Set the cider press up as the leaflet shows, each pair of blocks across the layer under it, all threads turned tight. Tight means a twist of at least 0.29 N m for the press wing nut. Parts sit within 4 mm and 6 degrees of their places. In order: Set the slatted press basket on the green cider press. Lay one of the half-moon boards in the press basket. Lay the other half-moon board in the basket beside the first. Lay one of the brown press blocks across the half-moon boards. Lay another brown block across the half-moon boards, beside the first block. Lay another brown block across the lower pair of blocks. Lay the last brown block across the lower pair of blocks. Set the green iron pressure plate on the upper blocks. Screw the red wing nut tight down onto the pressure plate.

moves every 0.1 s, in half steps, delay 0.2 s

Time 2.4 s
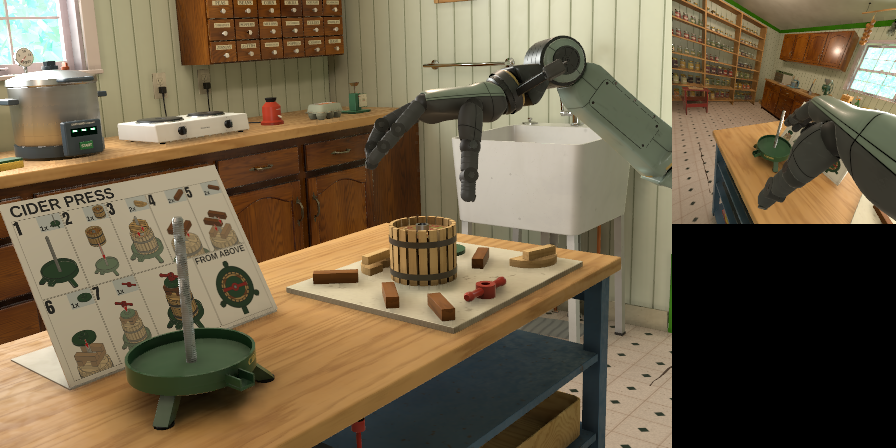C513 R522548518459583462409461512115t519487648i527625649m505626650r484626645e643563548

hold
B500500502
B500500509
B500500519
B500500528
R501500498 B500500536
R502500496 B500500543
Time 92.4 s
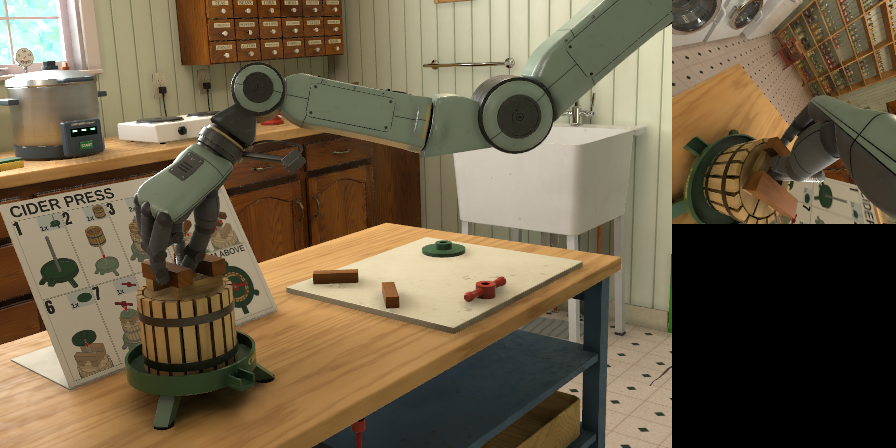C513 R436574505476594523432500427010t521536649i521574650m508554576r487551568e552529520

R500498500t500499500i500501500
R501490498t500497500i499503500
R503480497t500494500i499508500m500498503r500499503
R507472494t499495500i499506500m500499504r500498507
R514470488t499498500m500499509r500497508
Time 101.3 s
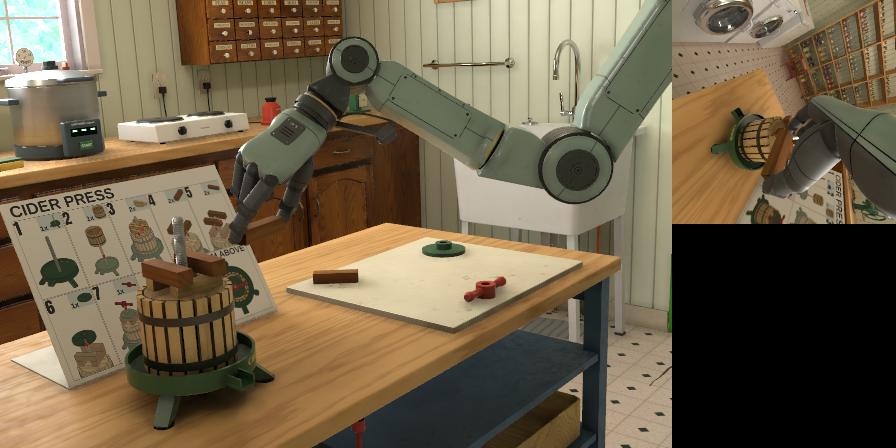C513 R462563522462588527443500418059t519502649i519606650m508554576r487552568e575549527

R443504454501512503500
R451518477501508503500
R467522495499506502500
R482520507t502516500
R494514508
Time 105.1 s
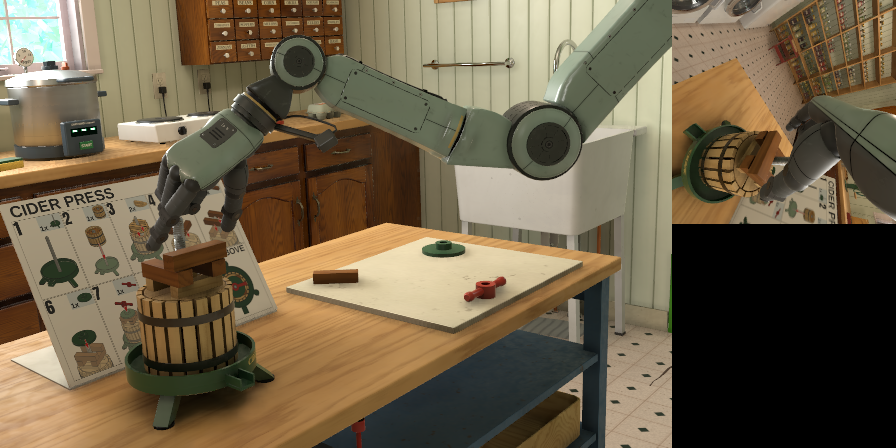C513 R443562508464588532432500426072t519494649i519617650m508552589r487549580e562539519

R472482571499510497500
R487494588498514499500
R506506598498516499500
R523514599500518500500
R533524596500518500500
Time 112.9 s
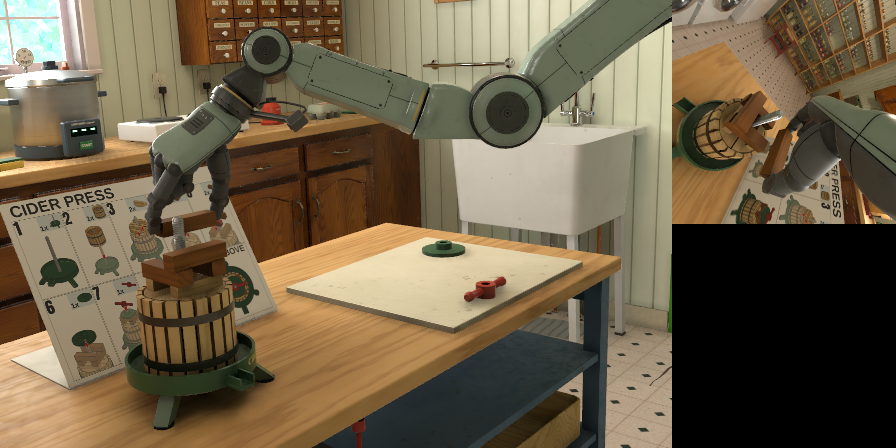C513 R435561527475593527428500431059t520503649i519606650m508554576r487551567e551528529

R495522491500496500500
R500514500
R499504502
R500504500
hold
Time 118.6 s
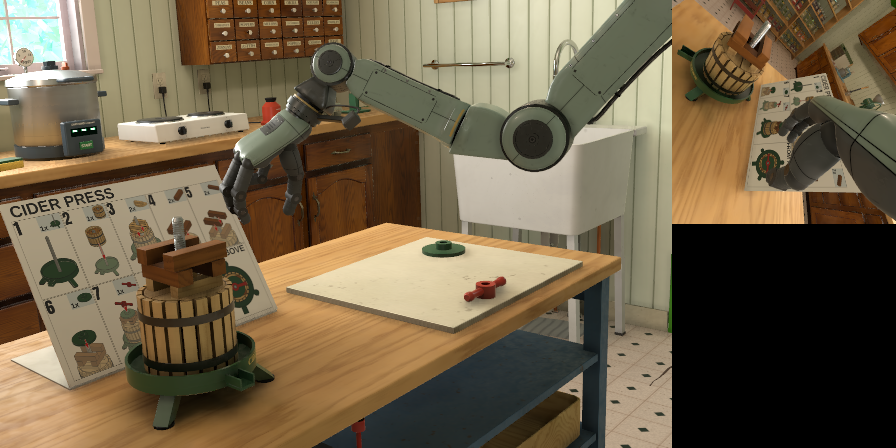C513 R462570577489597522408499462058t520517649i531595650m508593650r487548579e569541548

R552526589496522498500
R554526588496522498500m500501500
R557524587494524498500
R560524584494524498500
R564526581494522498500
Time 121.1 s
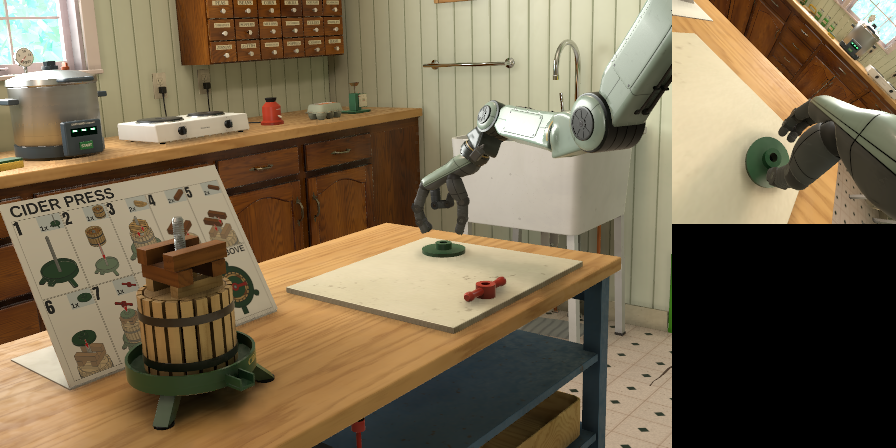C513 R548605675500600499413501550059t519517649i531595650m508595650r487548580e607541584

R498500499
hold
R501500498
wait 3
R500512500t500504500i500497500m500496500
R501522498t500507500i500493500m500493500
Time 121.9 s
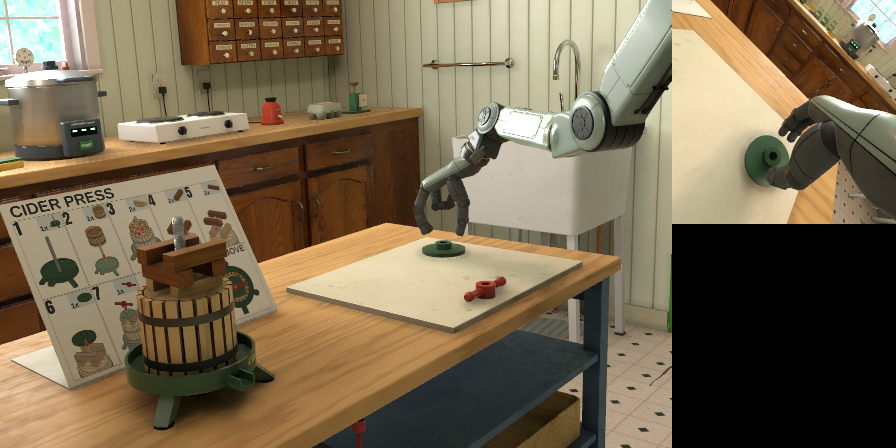C513 R548606676500600500413500550059t519517649i531595650m508595650r487548580e607541585

R501524498502500501500t500510500i500490500m500490500
R501524498t500511500i500489500m500489500
R501522498t500511500i500489500m500489500
R500516500t500510500i500490500m500495500
Rt500504500i500495500m500495500
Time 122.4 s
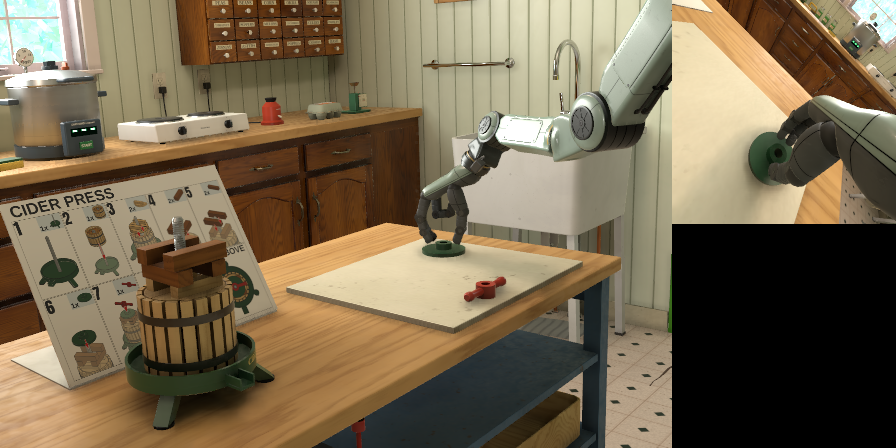C513 R548611675500600500413500550040t520526649i531585650m508585650r487548580e607541585

Rt500504498i500498499m500498499
R501502498t501514496i499494498m500493498r500500497
Rt502524493i498490497m500490496r500500496
Rt503525492i498489496m500489495
Rt503525492i498487496m499488495r500500496
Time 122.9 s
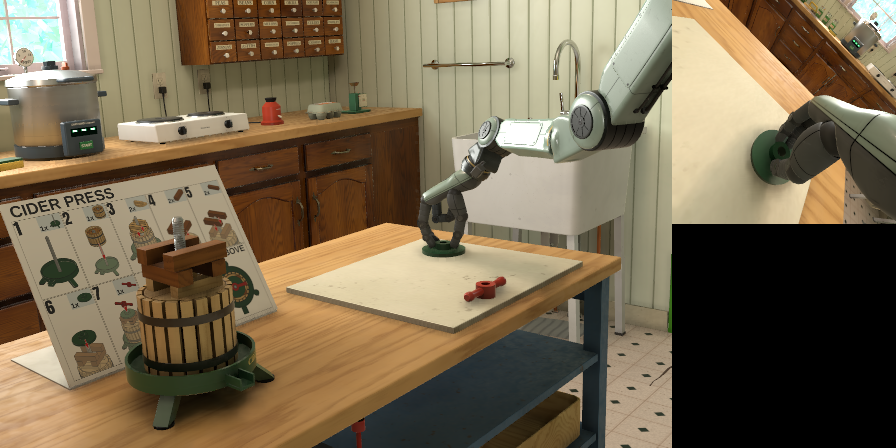C513 R548613675500600500413500550029t519531649i531579650m508579650r487548579e607541585

Rm499487495
Rr500500497
Rr500501497
hold
R500496500m500488496r500501497
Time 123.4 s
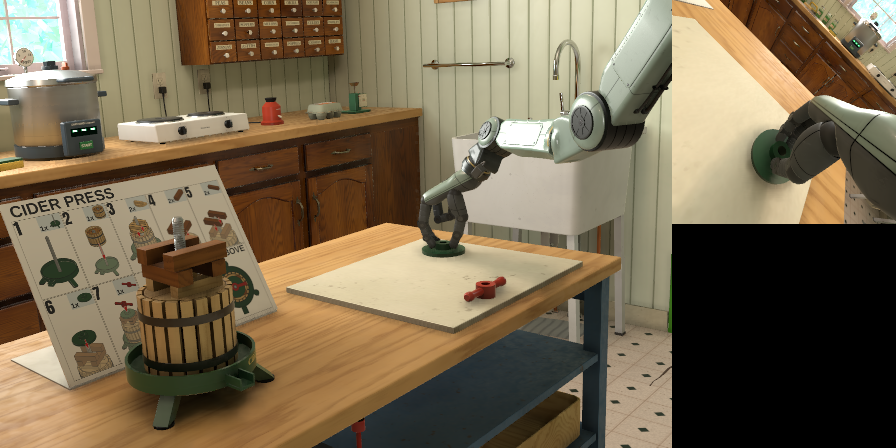C513 R548613675500600500413500550026t520533648i531579650m507578649r487548573e607541585

R497480497499500502500
R491462490t501524493r500501497
R481446473500500500500
R468440452
R455442436500502500500r500501499
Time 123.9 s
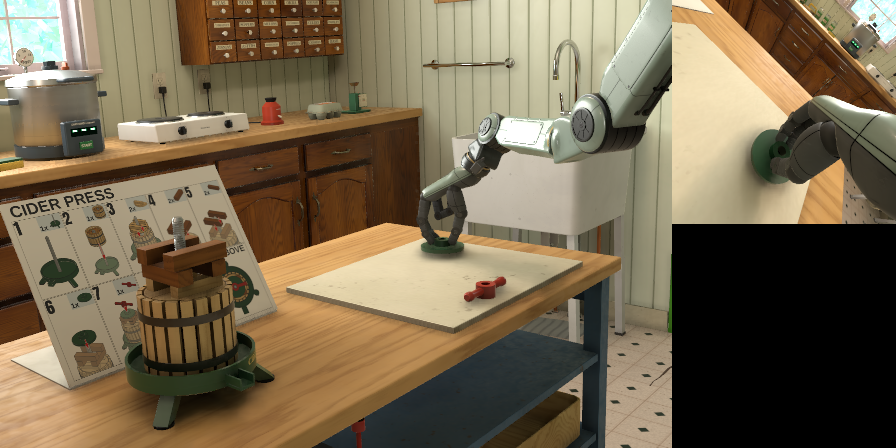C513 R547609674499600500413499550026t520533648i531579650m508578650r487550569e607542584

R448450424
R444458416498504499500
R444460416
R444462416498502499500
R444464416499502502500
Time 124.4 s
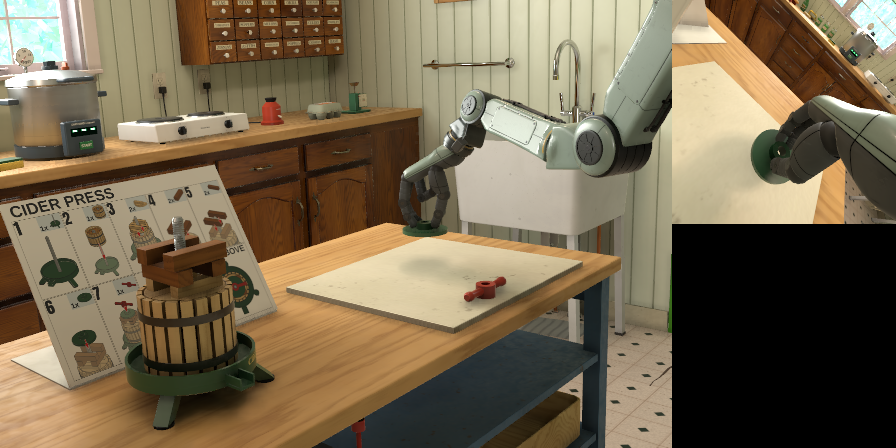C513 R535596656500600500414500552026t520533648i531579650m508578650r487551567e604550570

R442464415499504502500
R442466415
R442464415498502499500
R444464416498504499500
R444462416
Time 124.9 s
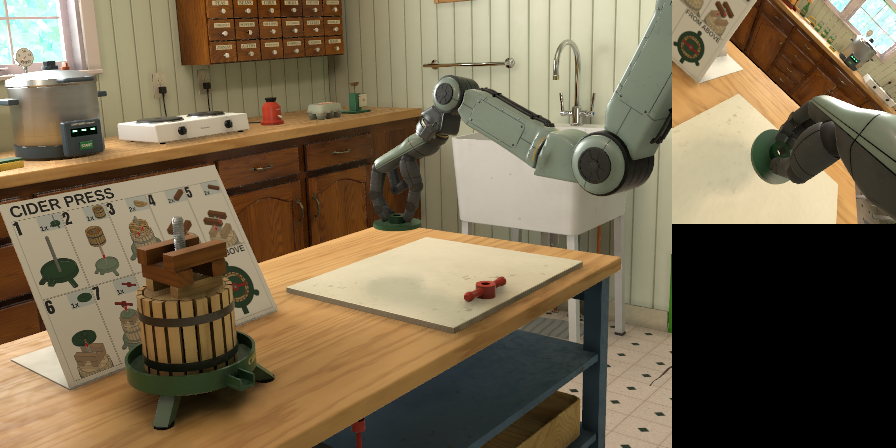C513 R519586633500600500416499554026t520533648i531579650m508578650r487551567e600554558

R444464416500502500500
R442464415500504500500
R442464415
R444464416499502502500
R444464416499504502500
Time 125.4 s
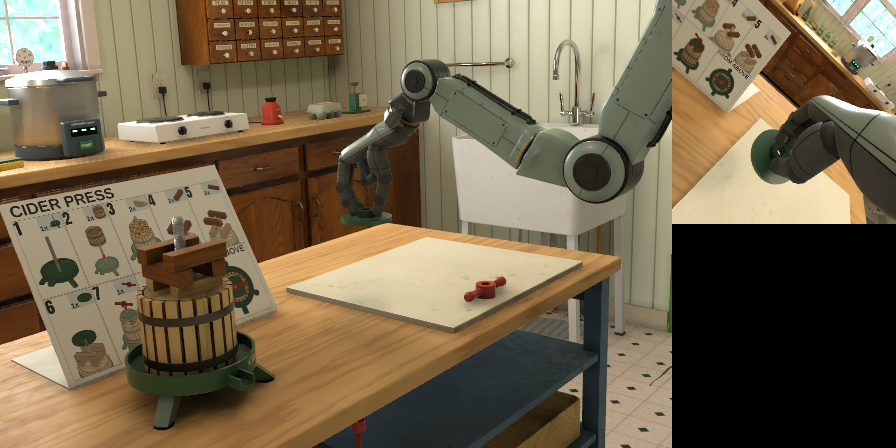C513 R503577610500600500418500558026t520533648i531579650m508578650r487551567e594555550

R444464416500504500500
R444464416498502499500
R444464416497502501500
R444462416499504502500
R444464416500504500500
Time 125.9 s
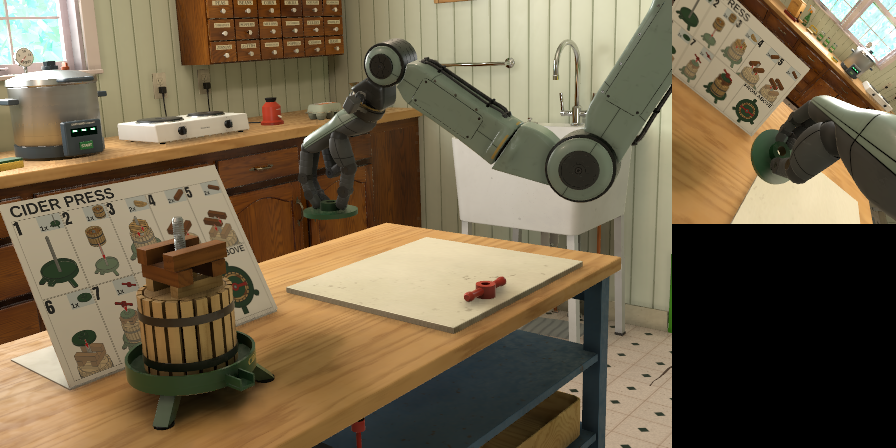C513 R487568586500600500420500560026t520533648i531579650m508578650r487551567e584552543

R444464416t500524493
R444464416500502500500
R442462415499504502500
R445462414
R447464415500502500500
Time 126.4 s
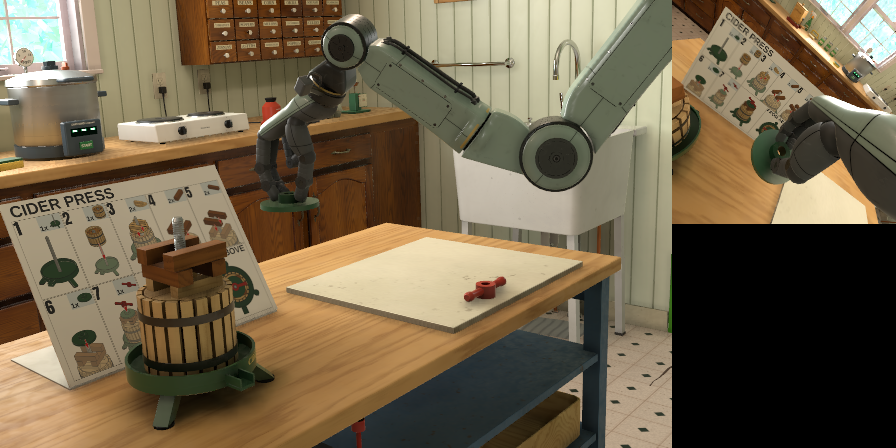C513 R471559563500600500422500563026t519533648i531579650m508578650r487551567e570545534

R444464416500504500500
R444462416
R444464416499502502500
R444466416499504502500
R444472416
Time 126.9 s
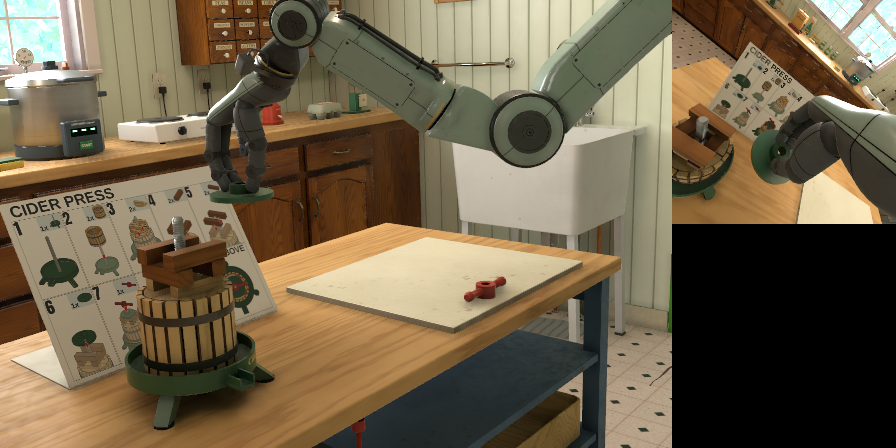C513 R454550540500600500424500565026t519533648i531578650m508578650r487551567e556534523

R447480419500502500500
R457496432
R467510449499502502500
R483518473
R495518491
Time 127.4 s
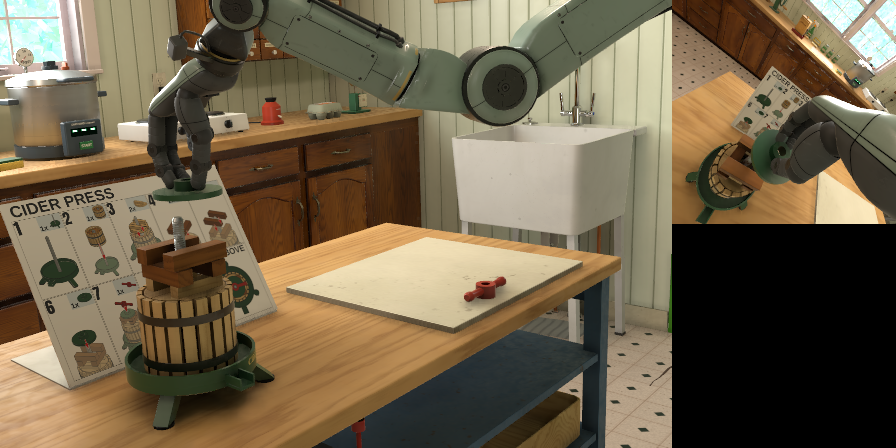C513 R439545518501600500426501567026t519533648i531578650m508578650r487551567e545518511

R500512500
R501504503
hold
R502498501
hold
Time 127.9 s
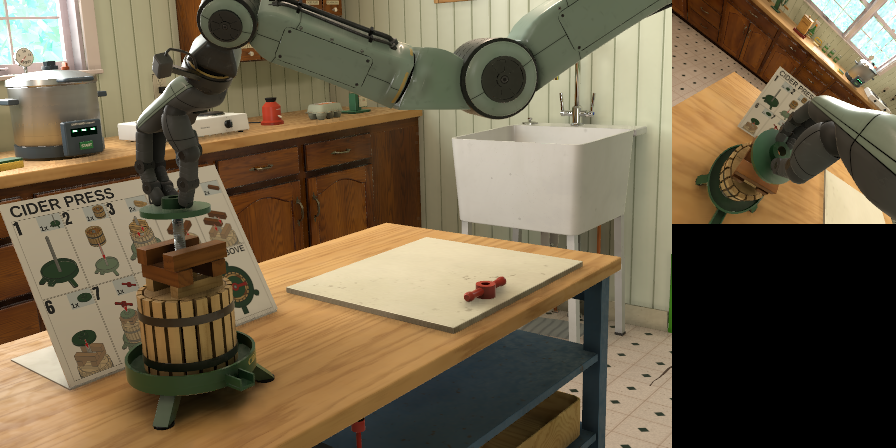C513 R437550514500600499426500568026t519533648i531578650m508578650r487551567e544517510

hold
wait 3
R502494501
Rm500487495
hold
hold
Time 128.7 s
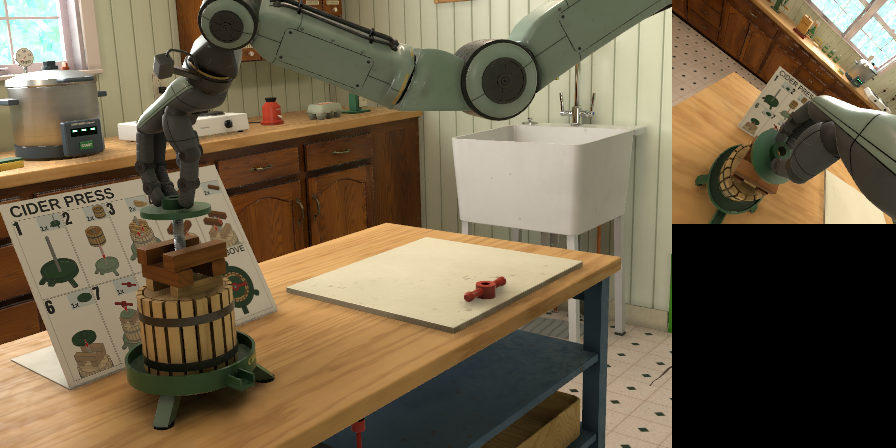C513 R437550514500600499426500568026t519533648i531578650m508578650r487551567e544517510

R503498499501500498500
R503500499503502497500
R503502499
R501504498
R501506498
R502506501
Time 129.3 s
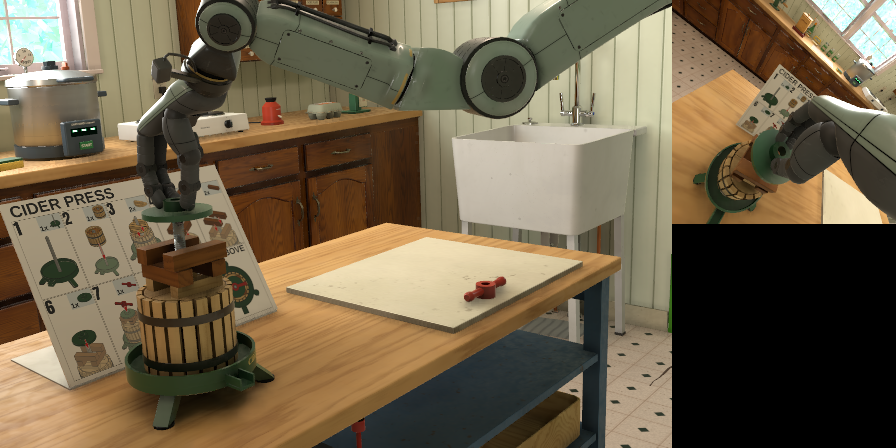C513 R437551514501600501427500568027t519533649i531578650m508578650r487551567e544516509

R502506501
R502506501
R501506498
R501508498
R502506501
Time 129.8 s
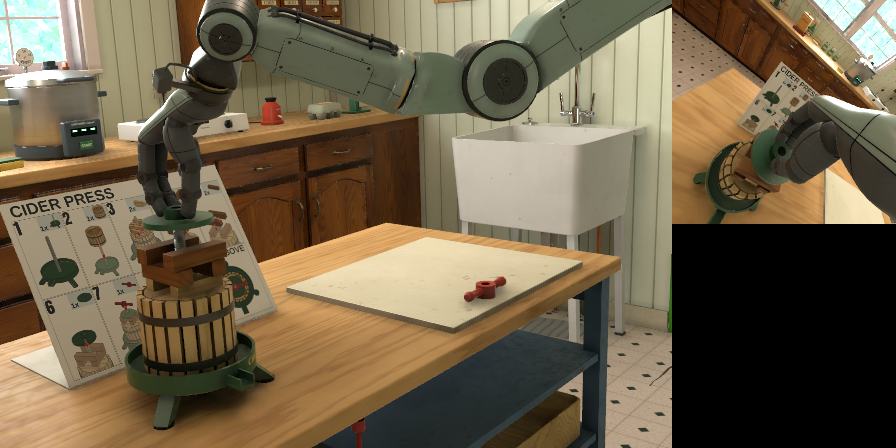C513 R437554514501600501427500568027t519533649i531578650m508578650r487551567e544517509

R502506501
R502506501
R502508501t502525493
R500508500
R501506498
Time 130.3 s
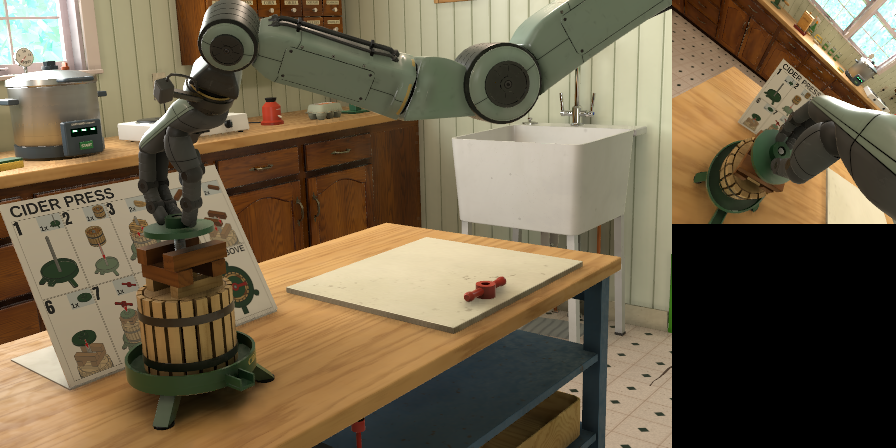C513 R437557514501600501427500568027t519533649i531578650m508578650r487551567e545518509

R501506498
R502506501
R502506501
R502506501
R500504500
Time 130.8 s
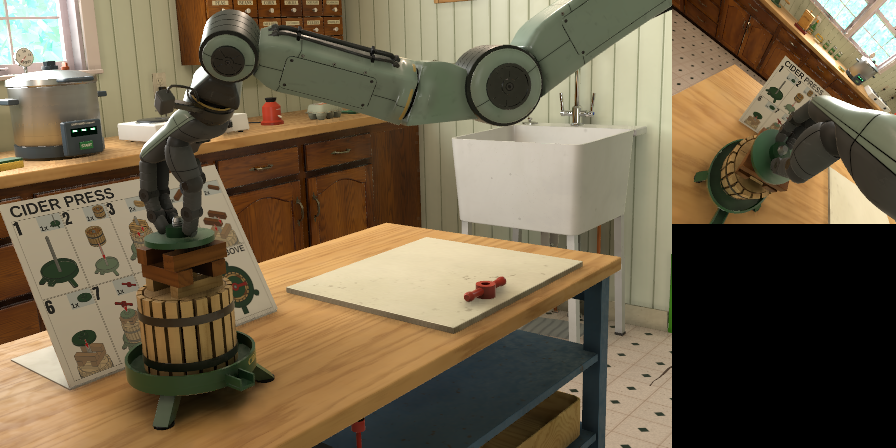C513 R437560514501600501427500568026t519533649i531578650m508578650r487551567e545519509

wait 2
R502498501t501518495i499491498m500490496
Rt500506499i500497500m500497499
Rt500499500i500501500m500501500
hold
R501498498m500501500
R501496498t500499500i500501500
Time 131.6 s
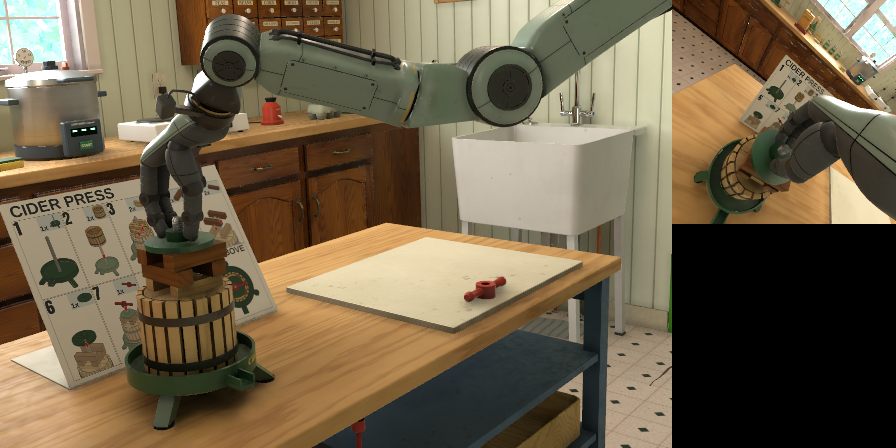C513 R437561514501600501427500568030t520531649i531580650m508580650r487551567e546519509

R502486501t500497500i500503500m500503500
R502474501t500493500i499507500m500507500r500499503
R500470500t500492500i499510500m500510500r500497507
R500474500i500507500m500507500r500497508
R500486500i500502500r500498508
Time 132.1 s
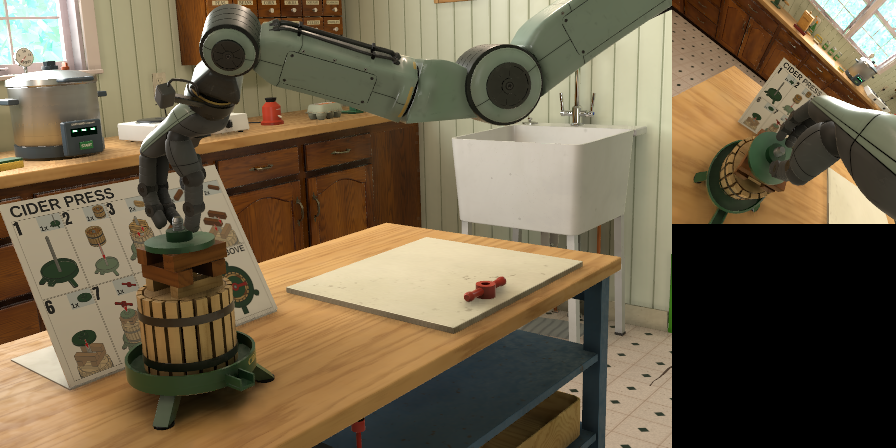C513 R437557514501600501427500568040t519526649i531585650m508585650r487551569e545518509

R500494500t500499500r500500506
Ri500499500
hold
hold
hold
hold
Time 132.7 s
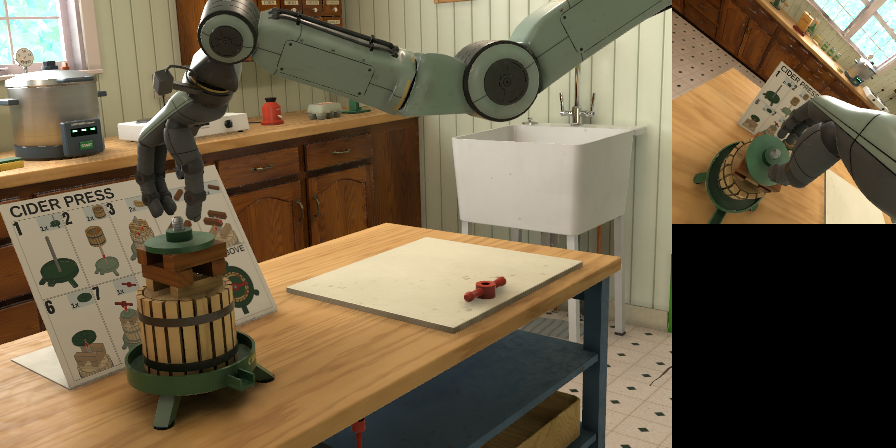C513 R437554514501600501427500568049t519522649i531589650m508590650r487548579e544517509

R498502499
hold
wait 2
R520500519t500498500i500503500m500503500
R541504541t500495500i500506500m500505500
R561512556
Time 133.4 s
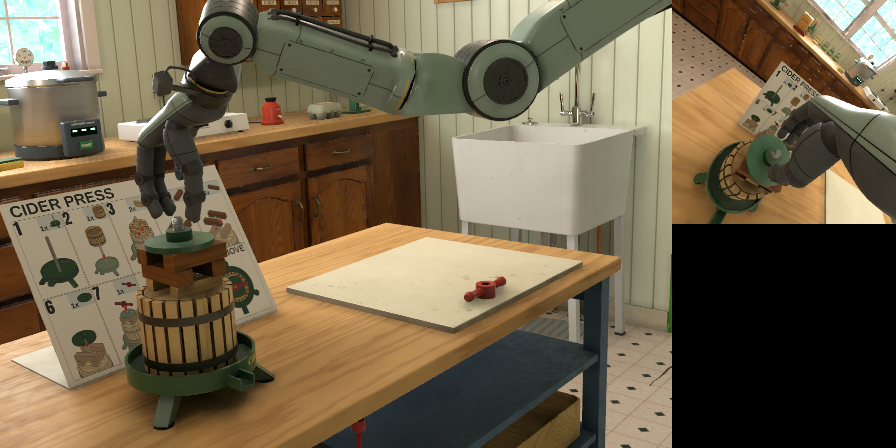C513 R437554514501600501427500568049t519522649i531589650m508590650r487548579e544517509

R571516563
R576524562
R579528559
R582532558m500500499
R584534559
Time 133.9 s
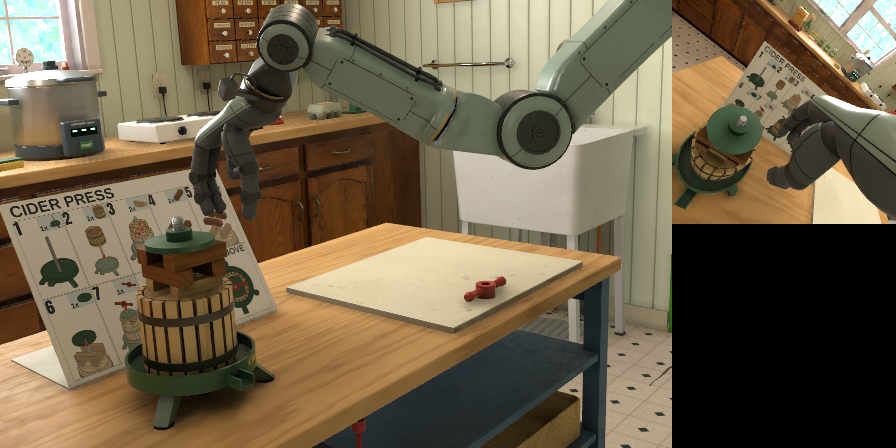C513 R456558530500600501427500568059t519517649i531595650m508595650r487548579e557534517

R584536557
R583538555499498497500
R581538554
R581538554
R581538554
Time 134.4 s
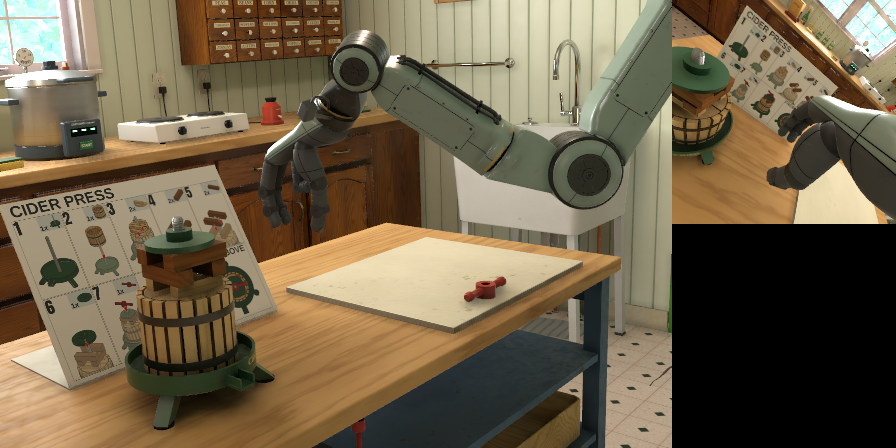C513 R479568545500600500426500567059t519517649i531595650m508595649r487548579e577551524

R581536554
R581536554
R581538554
R581538554
R581536554500500500500
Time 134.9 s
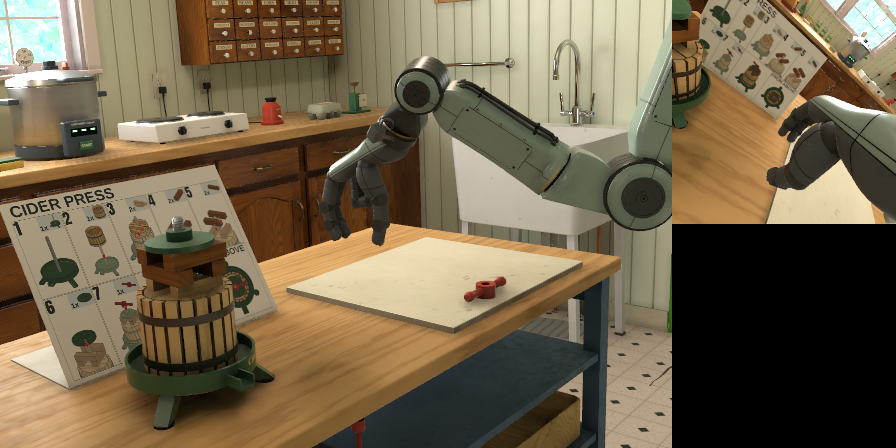C513 R502578560501600500426500567059t519517649i531595650m508595649r487548579e599560528

R581536554
R581536554
R581536554
R581536554
R581536554
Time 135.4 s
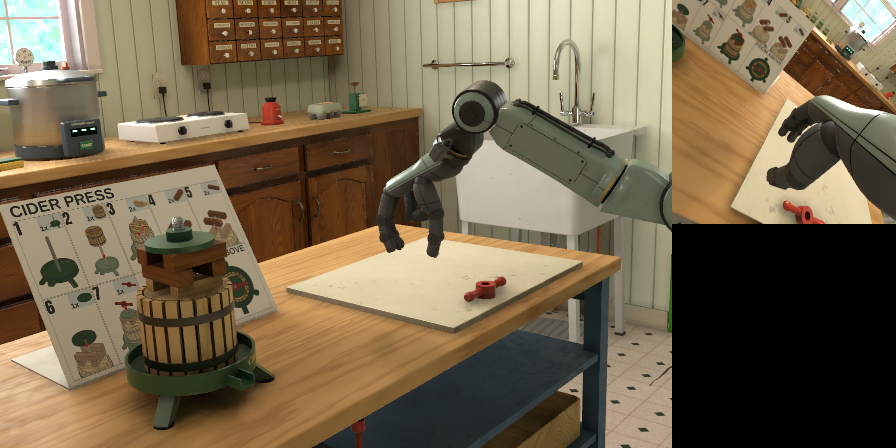C513 R525588574500600500426501567059t519517649i531595650m508595649r487548579e621565527

R580538553
R578538552
R573538548
R562536539
R548532531
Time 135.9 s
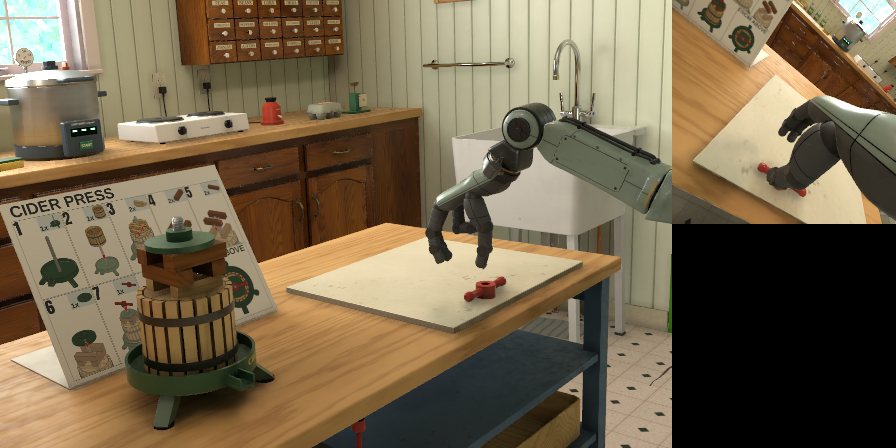C513 R547599589500600500426500567059t519517649i531595650m508595649r487548579e634565519

R530526521
R517520511
R507512505500500500500
hold
R500502500
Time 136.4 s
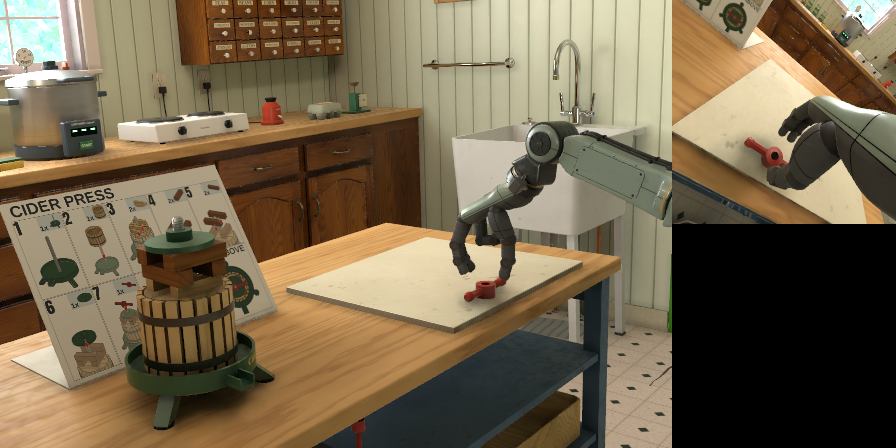C513 R557606595500600500426501567059t519517649i531595650m508595649r487548579e637565515

hold
R500500500
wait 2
R500512500t500504500i500497500m500497500
R500522500502500501500t500507500i500493500m500494500
R500528500t500510500i500490500m500491500
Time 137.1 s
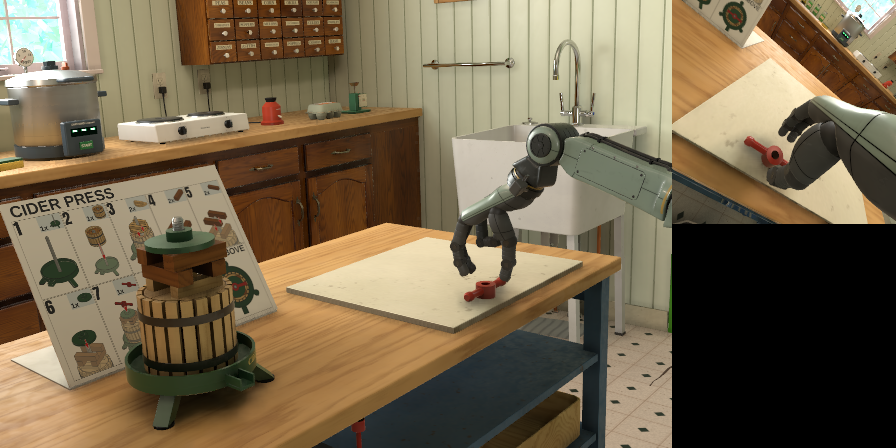C513 R557606595500600500426500567059t519517649i531595650m508595649r487548579e637565514

R500528500t500511500i500489500m500489500
R500524500t500511500i500489500m500489500
R500516500t500511500m500489500
R500510500t500499500i500495500m500496500
Rt501503499m500499500
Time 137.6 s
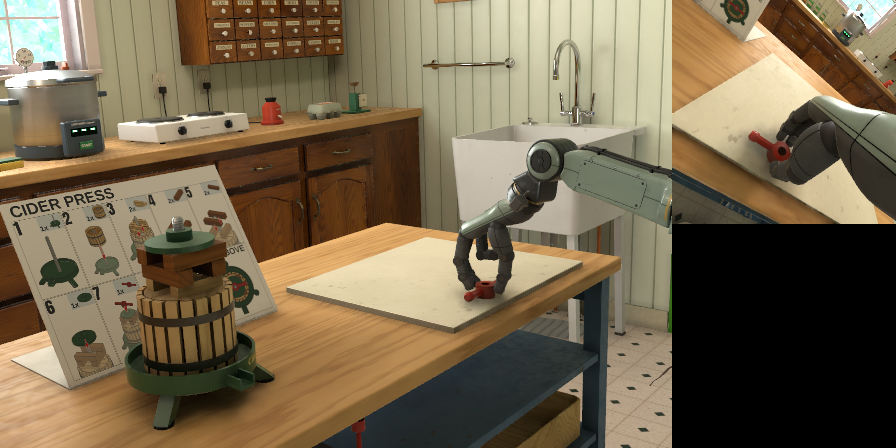C513 R557613595500600500426500567034t519529649i531582650m508582650r487548579e638564514

Rt501511496i499495498m500497498r500500498
Rt502520495i499493498m500494498r500500496
Rt502521494i499491497m500493497
Rt502520495r500500496
R500500500m500492497r500500497
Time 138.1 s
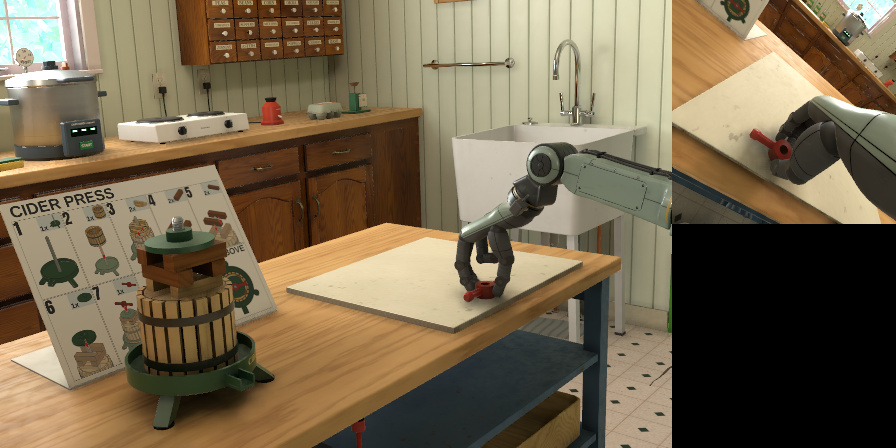C513 R557614595500600500426500567028t519531648i531579650m508579649r487549577e638564513

Rr500500497
Rr500501497
hold
R500496500r500501497
R500480500
